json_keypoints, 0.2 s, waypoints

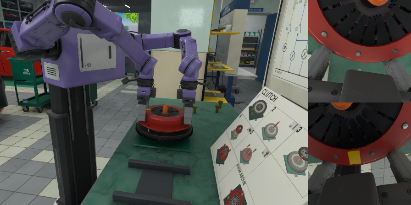R 342 52 101, -3 0 -100, 50 -87 -1, 94. L 499 143 100, 2 0 -100, -50 86 -1, 94. Base. Camera 823 -564 401, -54 78 -30, 81 58 4
{"right": {"points": [345.3, 52.7, 221.2, 313.0, 101.4, 101.9, 370.2, 2.8, 100.6]}, "left": {"points": [497.3, 142.5, 220.5, 470.7, 192.1, 100.1, 528.0, 93.6, 100.8]}, "base": [0.0, 0.0, 0.000]}

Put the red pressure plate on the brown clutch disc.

{"right": {"points": [349.8, 57.0, 225.1, 322.0, 106.4, 104.9, 378.4, 7.3, 105.3]}, "left": {"points": [486.2, 134.5, 222.3, 459.4, 182.7, 101.6, 516.5, 84.8, 103.0]}, "base": [-0.1, 0.0, 0.000]}
